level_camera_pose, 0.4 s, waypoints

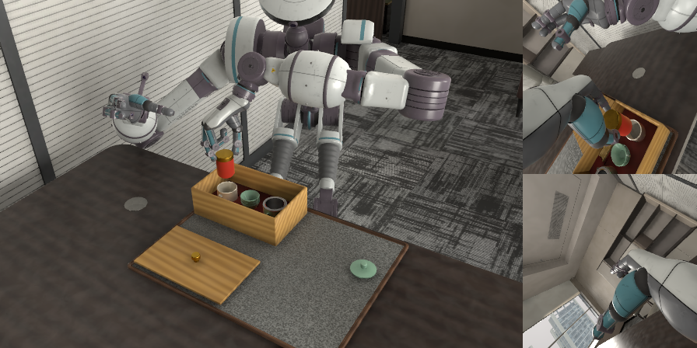R -318 611 1223, 72 -14 -68, -67 -41 -62, 119, tips 21 -14 152, 30 130 154, 6 130 155. L -138 795 1311, 6 99 -13, 89 1 45, 28, tips 22 -24 153, 22 -90 154, 9 -56 79. Camera 1760, -2 55 83, 100 4 0
R421653556572486432433459438119t500500500i500500500m500500500 L466699578506599487589501545028t500500500i500500500m500500500

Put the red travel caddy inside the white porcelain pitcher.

R420653556 L465706577506599487589501545013t501490498i501511498m500501501
